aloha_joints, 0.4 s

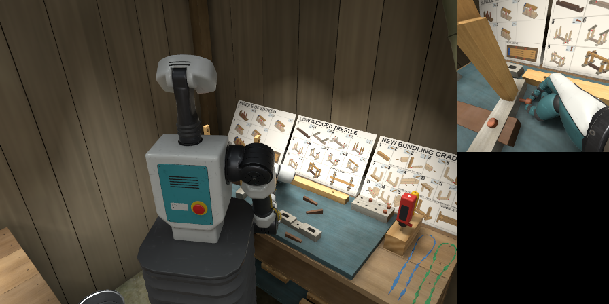R joints 18 1 84 22 -51 32, 599 -155 45, 26 63 -73, 92 -38 0, 3, tips 15 34 124, 16 57 126, 7 46 63, -10 42 56, -22 42 51. Torso joints 422. Base. Camera -814 -302 960, 86 21 -47, 20 -98 -7
[0.309, 0.018, 1.471, 0.380, -0.887, 0.556, 0.03, 0.015, 0.034, 0.124, 0.016, 0.057, 0.126, 0.007, 0.046, 0.063, -0.010, 0.042, 0.056, -0.022, 0.042, 0.051, 0.422, 0.000, 0.000, 0.000]

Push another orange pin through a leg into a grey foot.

[0.322, -0.009, 1.453, 0.353, -0.881, 0.558, 0.00, 0.018, 0.052, 0.118, 0.019, 0.039, 0.119, 0.006, 0.045, 0.063, -0.010, 0.041, 0.057, -0.022, 0.042, 0.051, 0.422, 0.000, 0.000, 0.000]
